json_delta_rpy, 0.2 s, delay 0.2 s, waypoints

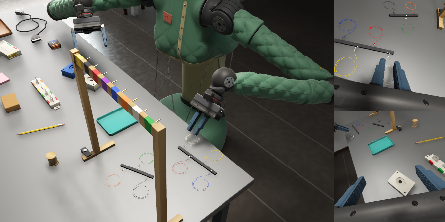R 586 -102 956, 46 68 -58, 84 -53 4, 110. L 619 465 836, 72 -8 -69, -11 -99 0, 18. Camera 1305 927 1658, -57 -48 -66, -64 77 -1

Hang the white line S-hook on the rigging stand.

{"right": {"position": {"x": 0.1, "y": 0.4, "z": 0.1}, "rotation": {"roll": 0.1, "pitch": 0.0, "yaw": 0.0}}, "left": {"position": {"x": 11.4, "y": -1.3, "z": -8.5}, "rotation": {"roll": 0.4, "pitch": -0.3, "yaw": -0.8}, "grip": 0.09}}
